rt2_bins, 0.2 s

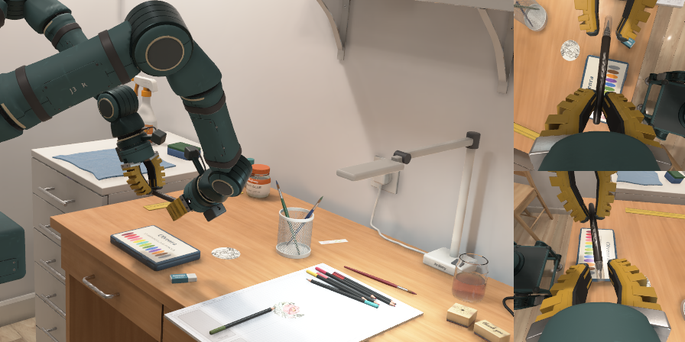R 546 -151 145, 5 80 -60, 98 9 20, 26. L 532 -43 160, 22 -34 -91, -97 -8 -21, 10. Camera -314 -1298 672, 65 70 -29, 75 -66 7

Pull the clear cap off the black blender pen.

0 128 128 128 128 128 128 232 128 128 128 128 128 128 228
